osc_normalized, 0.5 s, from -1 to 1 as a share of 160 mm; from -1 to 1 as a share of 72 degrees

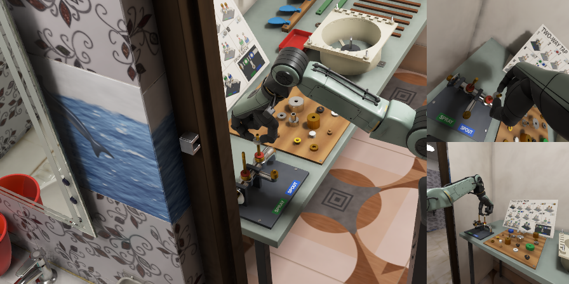R 185 489 129, -6 -14 -99, 40 90 -15, 7, tips 22 36 129, 24 72 131, 8 53 81, -13 50 72. Camera -1084 283 1347, 71 18 -68, 15 -98 -10

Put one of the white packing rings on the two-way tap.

[0.000, -0.002, -0.251, 0.000, 0.000, 0.000, 0.94, 0.000, 0.000, 0.000, 0.000, 0.000, 0.000, 0.000, 0.000, 0.000, 0.000, 0.000, 0.000]
